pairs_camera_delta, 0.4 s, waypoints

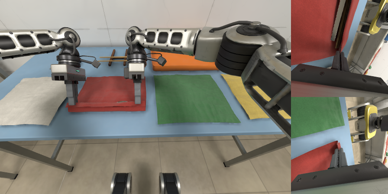R -27 12 400, 1 99 11, 2 11 -99, 2. L -256 16 397, 2 99 11, 2 11 -99, 2. Base. Head 0 49. Camera 345, 0 -66 -75

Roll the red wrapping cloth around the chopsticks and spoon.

R: position x=+0 y=-7 z=+6 rotation rx=-0.6 ry=+0.4 rz=-0.4 grip=+1 | L: position x=+0 y=-6 z=+6 rotation rx=-0.7 ry=+0.1 rz=+0.1 grip=+1 | base forward=+0 left=+0 turn_left=+0.0 | head pan=-0.1 tilt=+0.0
